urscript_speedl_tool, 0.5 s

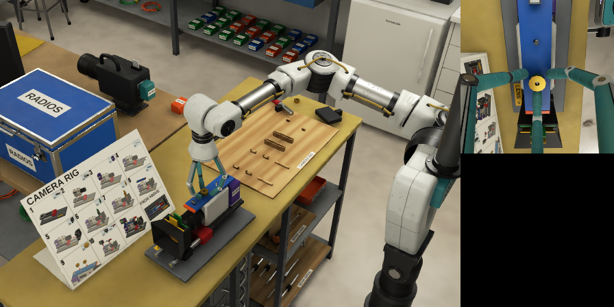R -68 1118 1172, 0 100 0, 34 0 -94, 31, tips 0 -22 200, 19 11 199, -19 11 200. Base. Camera 1300, 0 64 77, 100 -1 0

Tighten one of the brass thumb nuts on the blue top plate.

speedl(in_tool([0.000, 0.001, 0.001, -0.01, -0.01, -2.00]), a=5)
rq_move(221)
set_thumb([0.000, 0.009, 0.001])
set_index([-0.005, -0.003, 0.000])
set_middle([0.008, -0.005, 0.000])
set_base([0.000, 0.000, 0.000])
